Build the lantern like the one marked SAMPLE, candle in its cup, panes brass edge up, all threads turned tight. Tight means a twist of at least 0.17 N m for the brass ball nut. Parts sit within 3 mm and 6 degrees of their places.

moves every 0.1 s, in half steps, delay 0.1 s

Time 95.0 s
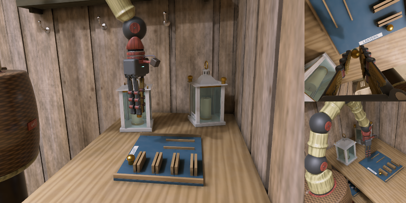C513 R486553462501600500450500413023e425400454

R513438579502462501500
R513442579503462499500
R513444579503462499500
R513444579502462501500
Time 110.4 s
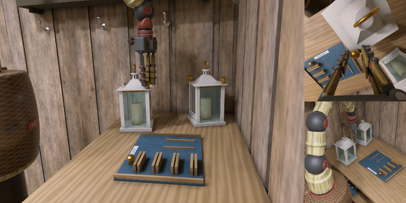C513 R493536501500600500550500586034e420396474

R497496498502388501500
R497496496502388501500
R499496497500388500500
R498496499500390500500
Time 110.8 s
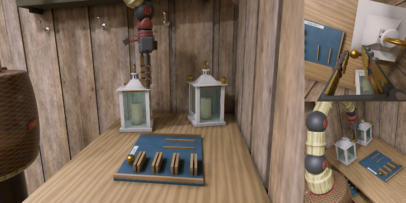C513 R493536501500600500475500597034e420396474

R498496499500390500500
R497496498500388500500
R497496496500388500500
R497496498500388500500
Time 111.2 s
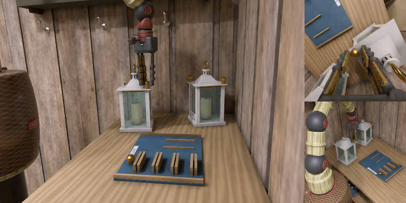C513 R493536501500600500415500552034e420396474

R497496496500388500500
R498496499502388501500
R498496499502390501500
R498498499500390500500
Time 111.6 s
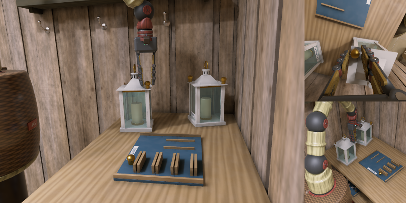C513 R493536501500600500403500477034e420396474

R497498496500388500500
R497496498500392500482
R497496496500416500500
R497496498501442498500
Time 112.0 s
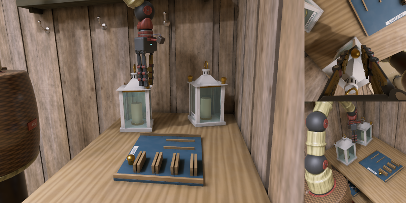C513 R493536501500600500445500416034e420396474

R497496498500470500500
hold
hold
hold
